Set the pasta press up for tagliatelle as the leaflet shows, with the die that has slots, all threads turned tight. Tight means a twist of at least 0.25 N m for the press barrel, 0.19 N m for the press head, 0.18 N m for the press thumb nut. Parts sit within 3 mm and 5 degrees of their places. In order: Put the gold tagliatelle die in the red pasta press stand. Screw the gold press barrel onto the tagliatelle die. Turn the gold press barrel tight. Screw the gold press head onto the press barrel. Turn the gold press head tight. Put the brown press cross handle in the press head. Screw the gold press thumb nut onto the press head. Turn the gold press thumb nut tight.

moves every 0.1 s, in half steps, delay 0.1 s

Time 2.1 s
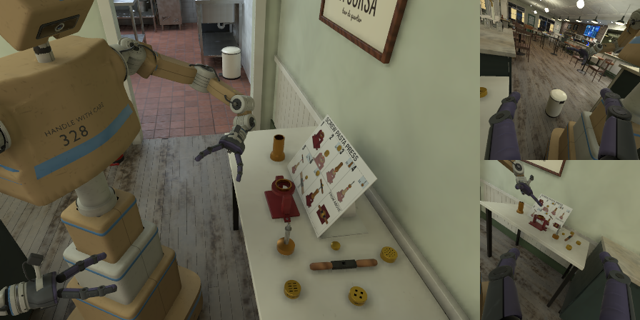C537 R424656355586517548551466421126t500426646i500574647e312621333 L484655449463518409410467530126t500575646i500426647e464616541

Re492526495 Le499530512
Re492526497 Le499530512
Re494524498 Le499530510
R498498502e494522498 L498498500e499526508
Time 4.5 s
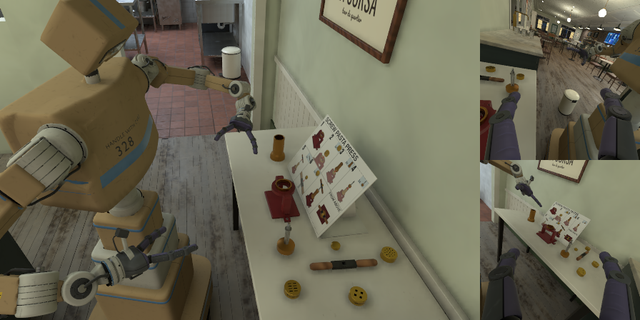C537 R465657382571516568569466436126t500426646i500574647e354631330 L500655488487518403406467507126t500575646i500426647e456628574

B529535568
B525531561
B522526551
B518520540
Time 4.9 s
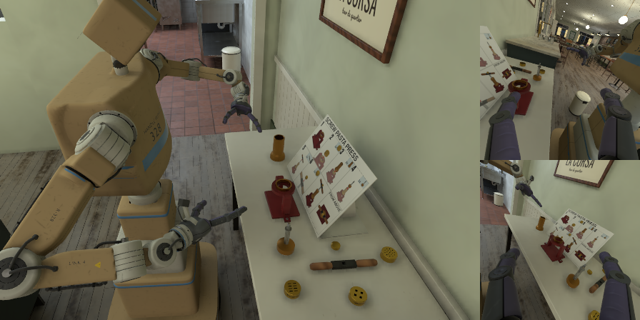C537 R491656410556516581580466451126t500426646i500574647e393631337 L504655522506518402406467488126t500575646i500426647e444629597

B511513525
B505506511
hold
hold
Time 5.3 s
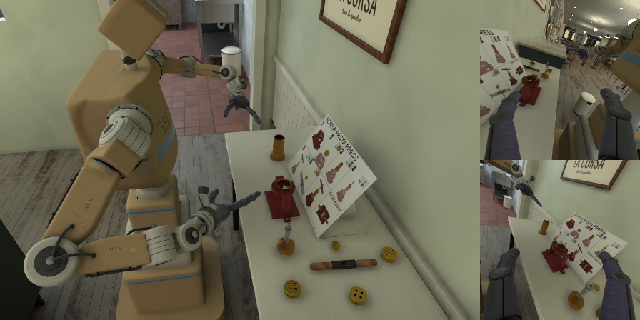C537 R498656420551516585583465457126t500426646i500574647e409631343 L504655532513518402407467482126t500575646i500426647e438629606

hold
hold
hold
hold
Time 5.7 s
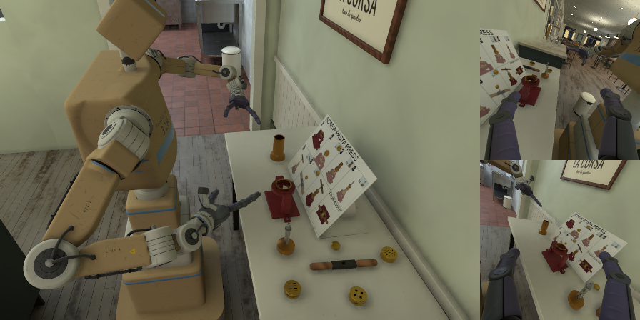C537 R498657420551516585583466456126t500426646i500574647e409631343 L504655532512518402407467482126t500575646i500426647e438629606

R505504492481498481500t500504500i500496500
R511514487460494461500t500512500i500488500e506508500
R515520481443488446500t500512500e512506499
R519522477432484436500t500510499i500490499e519490489
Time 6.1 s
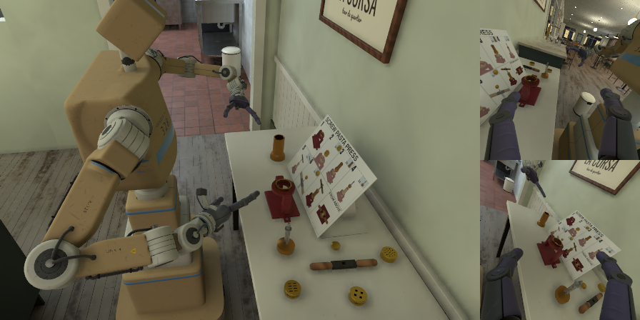C537 R500659418552523582575442468115t500434647i500565647e410631343 L504655532512518402407467482126t500575646i500426647e438629606

R522524475428480433500t500507500i500489500e525480484
R520526475424476433500t500505500i500489500e523492491
R522526475422472433500t500505500i500488500e522502495
R522526473422468437500t500506500i500489500
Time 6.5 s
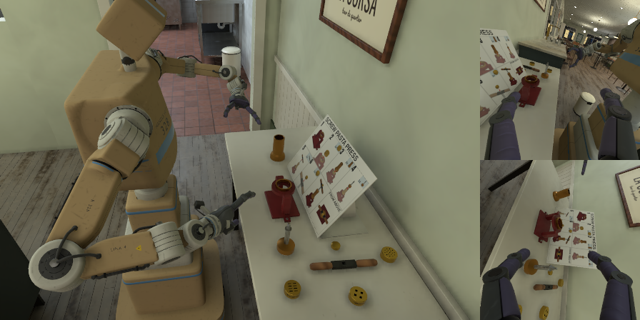C537 R505666412555539574536409522093t500443646i500552647e414629340 L504655532512518402407467482126t500575646i500426647e438628606

R522528473424464441500t500507500i500495500
R524530473421462443500t500508500i500495500
R526530472421460447500t500508500
R524530469419454449500t500498500i500496500
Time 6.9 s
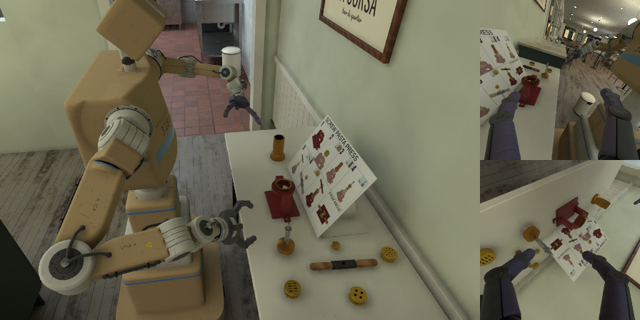C537 R511673406557554561485433573075t500452646i500544647e420627338 L504655532512518402407467482126t500575646i500426647e438629606

R524530469419450451500t500506500i500483498
R524530469421450457500t500502500i500499500e551466487
R526530470420448459500t500504500i500503500e559458488
R524530471420444463500t500501500e563458492
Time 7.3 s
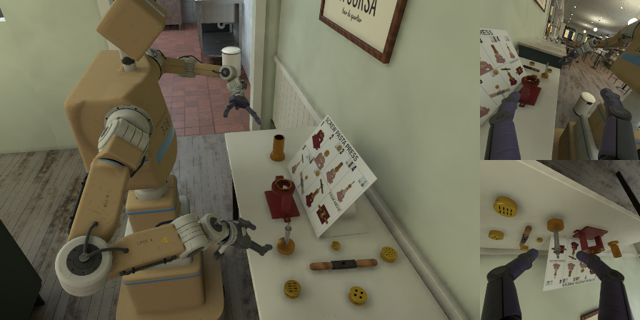C537 R517681399558567546440497580063t500456646i500536646e430622335 L504655532512518402407467482126t500575646i500426647e438628606

R524530471420442467500e568456496
R524530469420440471500e552488503
R524528467419438475500e529534512
R520528471421438479500
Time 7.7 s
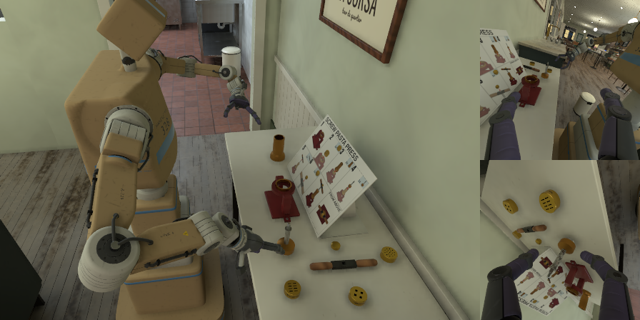C537 R523688392559576528419551530068t500457646i500541646e442615335 L505655532512518402407467482126t500575646i500426647e438628606

R520528475421436485500
R522526475421434489500
R521526477420432491500
R519528479422432495500
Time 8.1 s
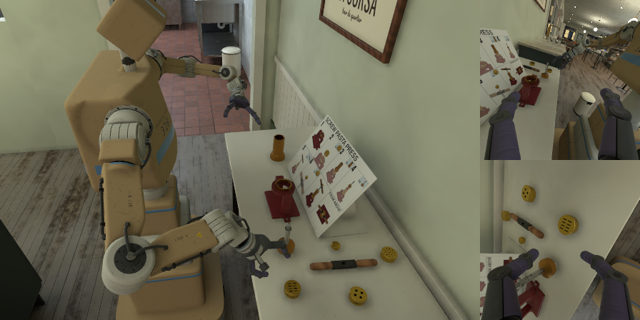C537 R528695385558581510429556457068t500457646i500541646e447626339 L504655532512518402407467482126t500575646i500426647e438629606

R519528481422432501500
R521526485426436505500
R517522491439448506500
R512516495456462505500
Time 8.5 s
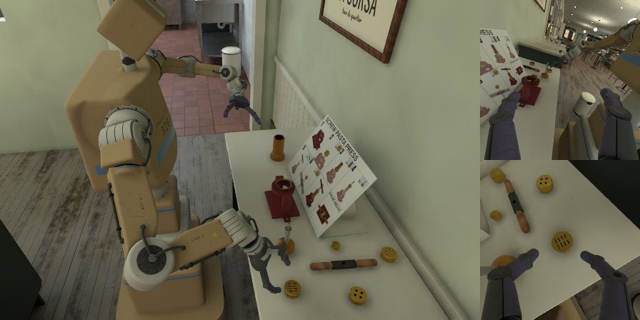C537 R533702381556582492464515408068t500457646i500542646e455634344 L504655532512518402407467482126t500575646i500426647e438629606

R504508498478480503500
hold
R498496500
hold
R500498500
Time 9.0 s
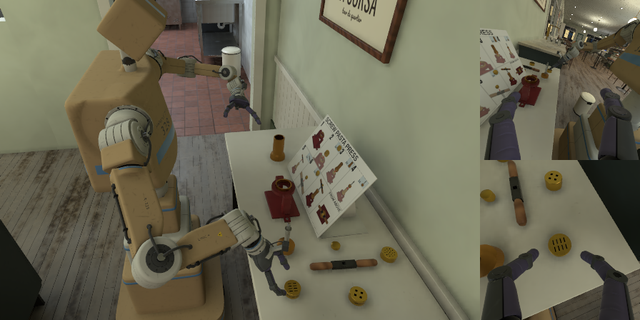C537 R534704380556582487477500403068t500457646i500542646e457636347 L504655532512518402407467482126t500575646i500426647e438629606

R506508498
R514520497
R518526495
R518528493
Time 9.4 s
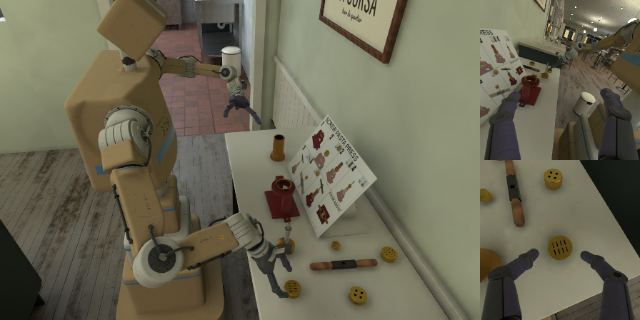C537 R537707380556582487476500403068t500457646i500542646e458637348 L504655532512518402407467482126t500575646i500426647e438629606

R516524495
R512518497
R506508498
hold
